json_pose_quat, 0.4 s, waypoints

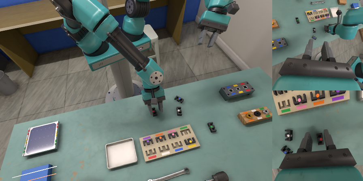R 672 -40 52, 52 -12 -85, -23 -97 0, 37. L 623 214 290, 43 -60 -67, -68 -71 19, 28. Camera 953 -221 663, -56 20 -80, 45 89 -9
{"right": {"position": [0.672, -0.040, 0.052], "rotation": [0.032, 0.955, -0.110, 0.274], "gripper": 0.037}, "left": {"position": [0.623, 0.214, 0.290], "rotation": [0.230, 0.862, -0.305, 0.333], "gripper": 0.028}}

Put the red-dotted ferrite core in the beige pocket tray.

{"right": {"position": [0.667, -0.042, 0.050], "rotation": [0.032, 0.957, -0.108, 0.268]}, "left": {"rotation": [0.229, 0.862, -0.307, 0.333]}}
